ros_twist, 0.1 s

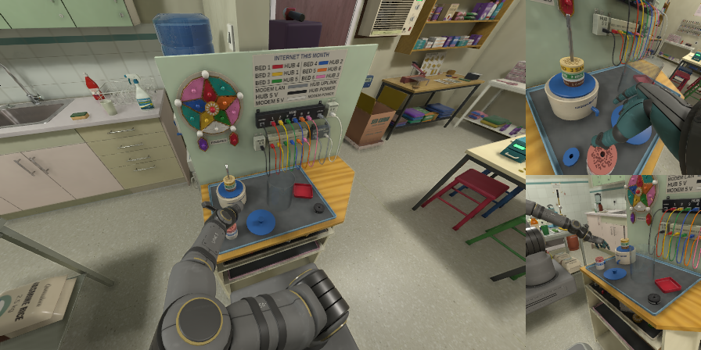R 464 124 147, 48 22 -85, 41 -91 0, 46, tips 13 -1 105, 12 80 105, 6 36 62. Base. Head -18 44. Camera 17 134 765, 68 -22 -69, -31 -95 0

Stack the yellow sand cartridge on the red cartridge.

twist: {linear: {x: 0.220, y: -0.052, z: 0.080}, angular: {x: -0.01, y: 0.02, z: 0.18}}
gripper: {position: 0.047}
thumb: {thumb_x: 0.000, thumb_y: 0.000, thumb_z: 0.000}
index: {index_x: 0.000, index_y: 0.000, index_z: 0.000}
middle: {middle_x: 0.000, middle_y: 0.000, middle_z: 0.000}
cmd_vel: {linear: {x: 0.000, y: 0.000}, angular: {z: 0.00}}
head: {pan: 0.00, tilt: 0.00}
